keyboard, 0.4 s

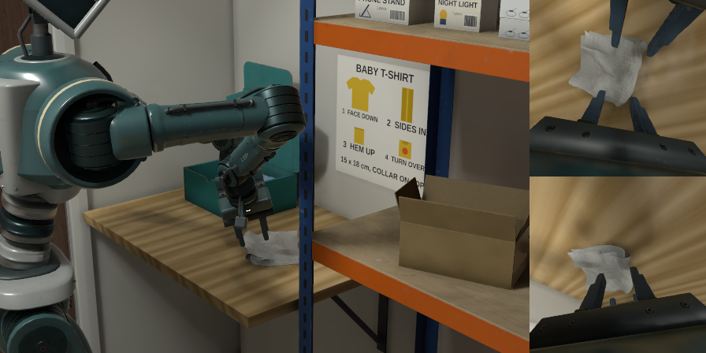R -33 690 1655, 15 90 40, -97 22 -13, 44. L -41 690 1748, 24 95 -18, -97 22 -14, 44. Base. Camera 754, 0 31 95, 100 1 0

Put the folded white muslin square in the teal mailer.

R> d3 f1 s1 k1 q1 j5 L> d3 f1 s3 k2 q1 j4
